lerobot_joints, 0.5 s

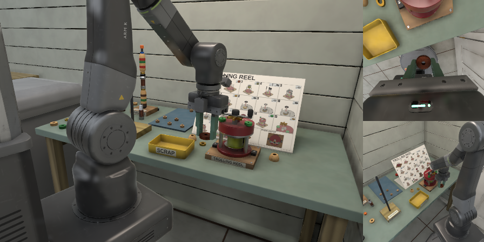R joints 2 15 116 0 49 -4, 358 -74 136, 0 0 -100, 5 -100 0, 38. Torso joints 362. Base. Camera -208 -483 417, 70 63 -33, 67 -74 2
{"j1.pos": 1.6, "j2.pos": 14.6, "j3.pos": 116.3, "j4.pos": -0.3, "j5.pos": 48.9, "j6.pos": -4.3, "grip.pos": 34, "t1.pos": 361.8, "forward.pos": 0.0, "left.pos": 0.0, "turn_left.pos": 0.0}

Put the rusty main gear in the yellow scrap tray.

{"j1.pos": -19.8, "j2.pos": 12.1, "j3.pos": 115.1, "j4.pos": -0.1, "j5.pos": 52.9, "j6.pos": 9.4, "grip.pos": 0, "t1.pos": 361.8, "forward.pos": 0.0, "left.pos": 0.0, "turn_left.pos": 0.0}
